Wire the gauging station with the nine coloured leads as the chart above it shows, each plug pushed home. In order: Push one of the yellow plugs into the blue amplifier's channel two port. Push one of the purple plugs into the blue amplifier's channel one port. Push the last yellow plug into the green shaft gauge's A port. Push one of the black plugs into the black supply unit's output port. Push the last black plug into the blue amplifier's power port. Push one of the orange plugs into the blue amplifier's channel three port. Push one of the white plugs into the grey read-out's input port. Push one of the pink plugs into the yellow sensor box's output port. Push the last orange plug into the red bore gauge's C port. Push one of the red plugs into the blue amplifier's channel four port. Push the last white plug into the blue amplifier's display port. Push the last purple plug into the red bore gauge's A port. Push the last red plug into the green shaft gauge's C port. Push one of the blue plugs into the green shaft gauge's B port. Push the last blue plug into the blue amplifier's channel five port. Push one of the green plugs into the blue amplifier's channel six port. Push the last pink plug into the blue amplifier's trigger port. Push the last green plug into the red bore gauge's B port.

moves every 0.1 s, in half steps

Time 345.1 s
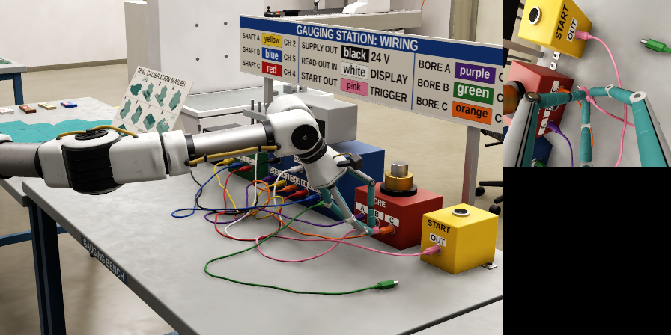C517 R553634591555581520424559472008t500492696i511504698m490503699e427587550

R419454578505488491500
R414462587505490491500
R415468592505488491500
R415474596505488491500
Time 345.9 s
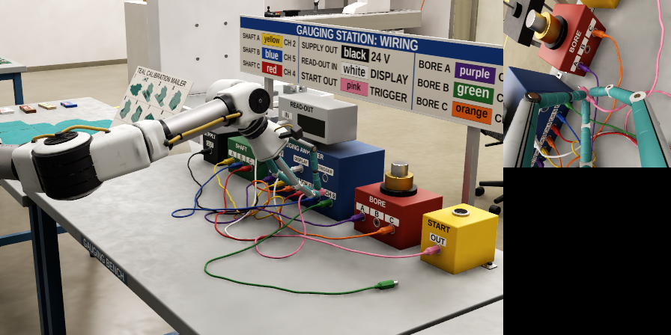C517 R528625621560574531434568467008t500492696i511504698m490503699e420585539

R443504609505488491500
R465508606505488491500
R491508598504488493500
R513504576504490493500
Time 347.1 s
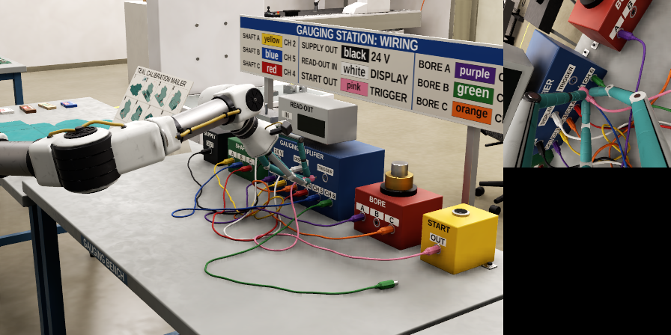C517 R526626645563567540443574464007t500492696i511504698m490503699e425585547

R508496507496500505500
R513494511494500506500
R515496511496500507500
R520500517496500505500
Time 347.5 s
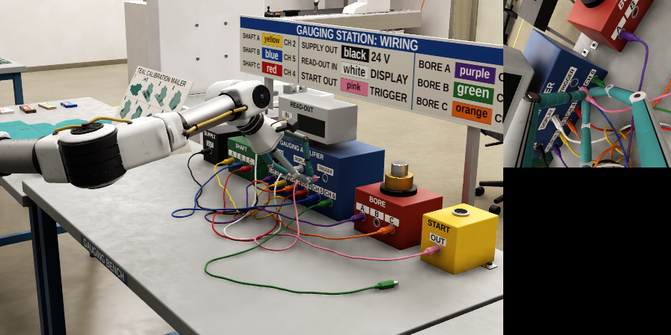C517 R529626647560570538441571462007t500492696i511504698m490503699e427584551

R522504524
R520506521
R513504517
R508498509
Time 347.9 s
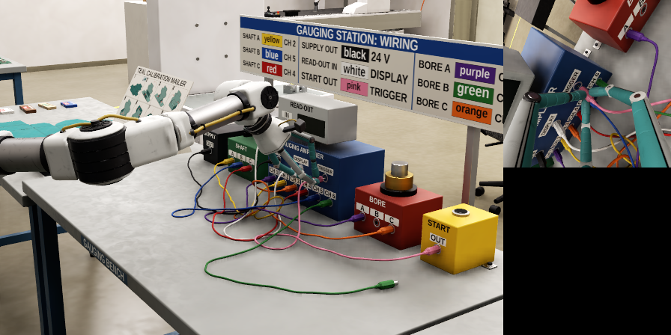C517 R532627650559571538440570462006t500494696i511503698m490503699e430585555

R506496508
R506496508t500505499i488495496
R504494506i488494496
R501494503t500494504i503503503m499502502
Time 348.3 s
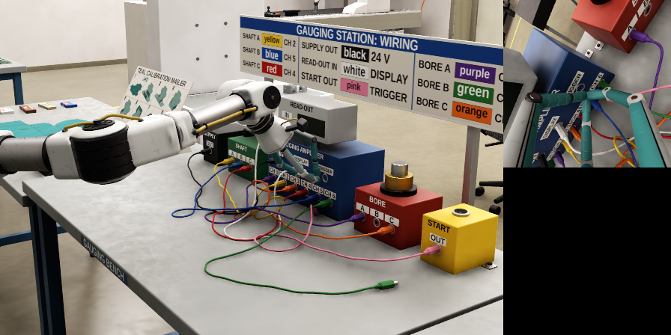C517 R533627651559571538440570462000t500495696i505502697m495501697e431585557

Rt500497503i500501502m501501502
Rt500498503
Rt500503501i497499501m504499501
Rt500500501i500501500m499501500
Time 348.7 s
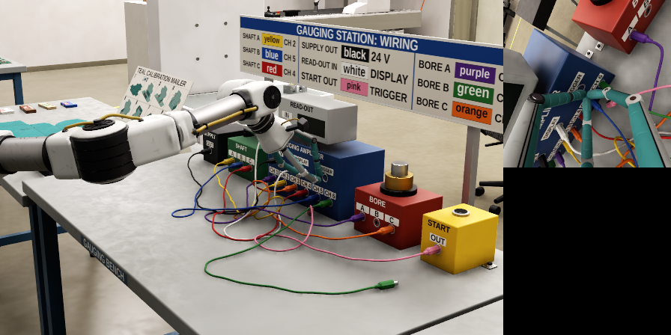C517 R533627651559571538440570462001t500492700i506503700m495503700e431585557

R488494492497494501500t500493500i506504500m493504500
R478492478497486503500t500488499i511507499m488507499
R466490457492474506500t500489499i511506500m489507499
R459490438491464509500t500494500m493504500
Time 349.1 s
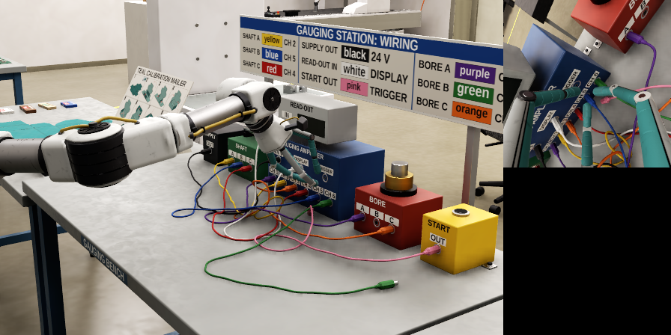C517 R531627648556573540442569457024t500481699i515509699m485509699e429585554

R466494424487456513500
R482500410487452513500
R497506406485452512500
R509506410485452512500
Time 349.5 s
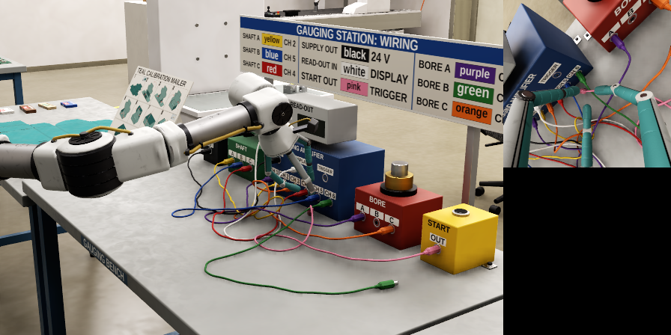C517 R526627635540579546450561439029t500479700i518510699m482510700e427588549

R509504429487456513500
R508502450488460511500
R504500474491472508500
R500498487495484503500
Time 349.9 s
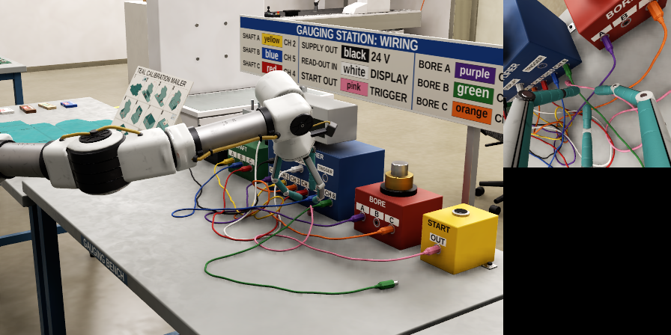C517 R528629625523584548463554424029t500479700i518510699m482510700e430588554

hold
hold
hold
hold
R501504515495502503500
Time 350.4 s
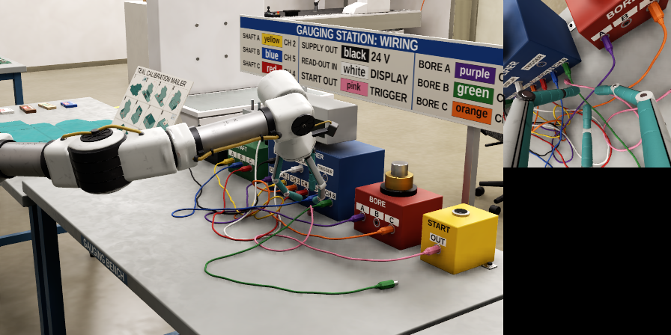C517 R527629624523585548464553423029t500479700i518510699m482510700e430588555

R503512530490506505500
R506524546487508506500
R509534549485510508500
R507540542485508506500
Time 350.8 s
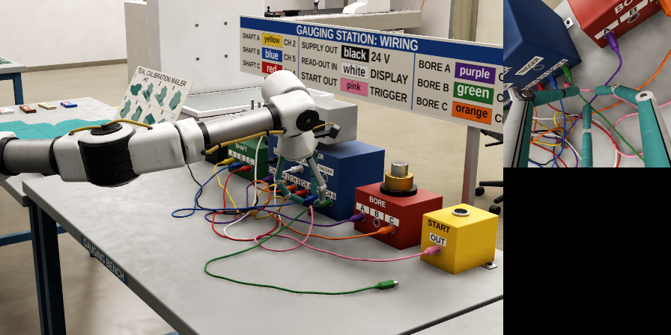C517 R529633630521588542459547422029t500479700i518510699m482510700e433587561

R506542534487508506500
R501538522
R500530513
R498520506
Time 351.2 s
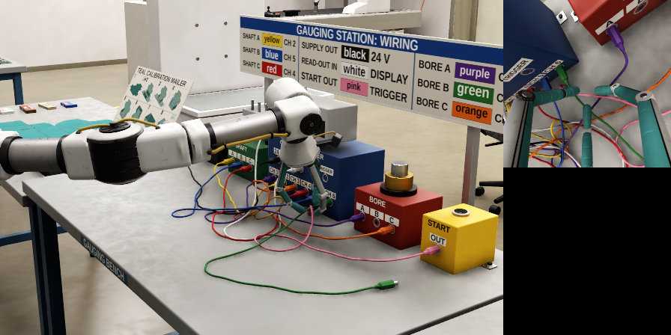C517 R530640633520591537456542421029t500479700i518510699m482510700e435588567

R497512503
hold
hold
hold
R496496501t500503500i498499500m503498500
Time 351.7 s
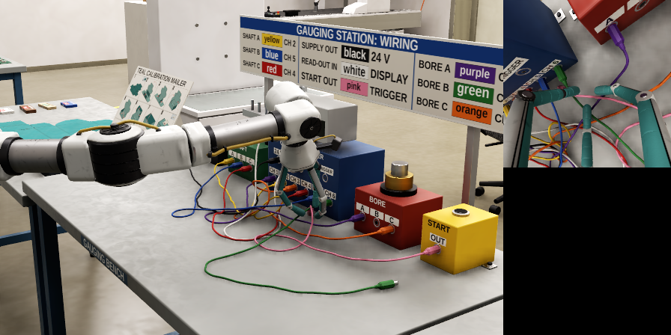C517 R530641634520591537456542421029t500479700i518510699m482510700e435589567

R496494499499500497500t500505500i496498500m505497500
Rt500505500
Rt500505500i496498500m505497500
Rt500505500i496498500m505497500
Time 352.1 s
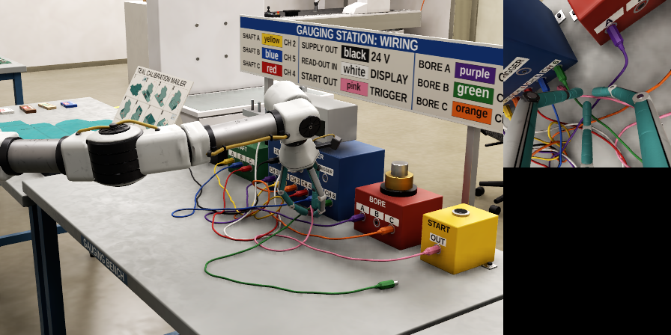C517 R530641633521591537456542421018t500485700i514508699m487507700e435589566

R496496501t500505500i496498500m505497500
Rt500505500i496498500m505497500
Rt500505500i496498500m505497500
Rt500505500i496497500m505497500
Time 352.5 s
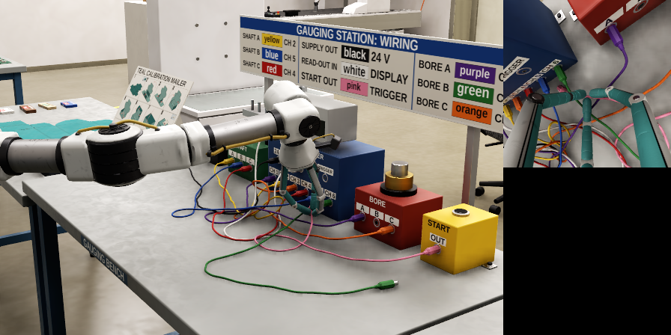C517 R530641633521591537456542421005t500492700i509506700m493504700e435589566

Rt500506500i496497500m505497500
R497492503t500506500i495497500m506497499
R496484505t500507499i494497499m507496498
R495472509t500507499i494497499m508495498
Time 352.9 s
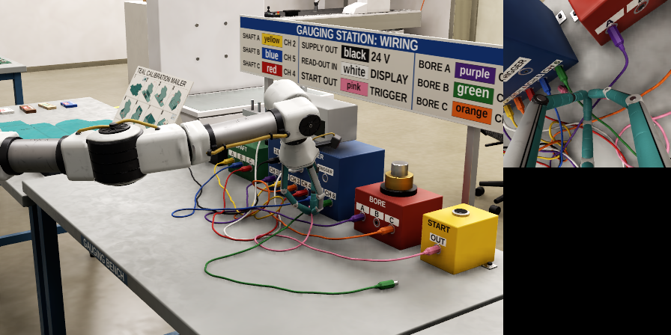C517 R530640633521591537456542421001t500495701i507504701m494505701e435588566

R494458511i493496499
R494444513m504497498
R494432513i492496498
R491426508t500508497i492495496m510493496
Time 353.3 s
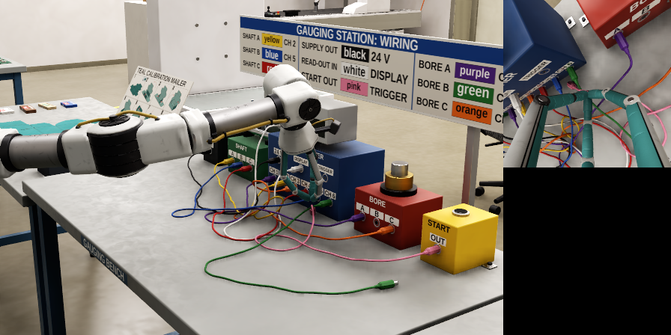C517 R529632635521591537456542421000t500496701i505504701m495505701e435585568

R489426501t500515494i485490492m518488492
R490430492t500520491i477486488m525484488
R492440487t500521490i476486487m525484486
R493456483t500500499i498498499m502497498
